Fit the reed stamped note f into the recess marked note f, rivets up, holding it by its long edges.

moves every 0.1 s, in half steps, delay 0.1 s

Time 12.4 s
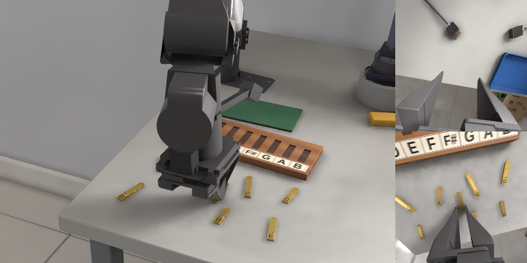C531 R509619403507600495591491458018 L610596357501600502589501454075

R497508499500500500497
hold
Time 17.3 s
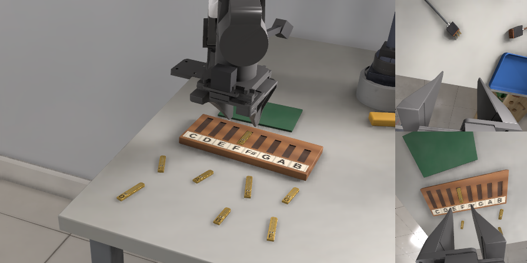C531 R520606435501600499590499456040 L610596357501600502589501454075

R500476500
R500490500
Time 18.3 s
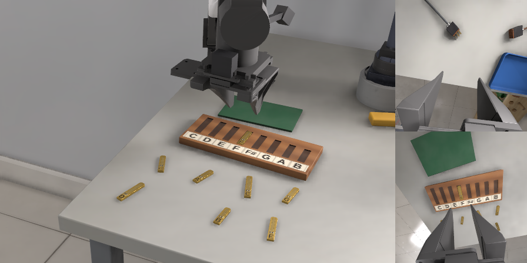C531 R520602435501600499590499456040 L610596357501600502589501454075

done
